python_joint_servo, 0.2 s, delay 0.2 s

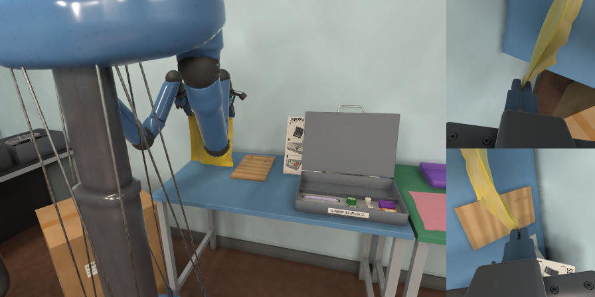R joints -13 28 112 -7 -109 -81, 624 -120 321, 53 0 -85, 85 0 53, 2. L joints -14 29 111 -8 -109 -81, 626 112 320, 53 0 -85, -85 0 -53, 2. Torso joints 707. Base. Camera -648 -550 647, 87 33 -35, 34 -94 -6
right.servo_j([-0.223, 0.497, 1.957, -0.128, -1.905, -1.422])
right.gripper.move(0.002)
left.servo_j([-0.238, 0.502, 1.944, -0.134, -1.899, -1.410])
left.gripper.move(0.002)
torso.move(0.707)
base.move(0.000, 0.000, 0.000)

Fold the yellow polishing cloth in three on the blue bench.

right.servo_j([-0.254, 0.333, 2.129, -0.146, -1.916, -1.403])
right.gripper.move(0.000)
left.servo_j([-0.272, 0.339, 2.118, -0.153, -1.913, -1.389])
left.gripper.move(0.000)
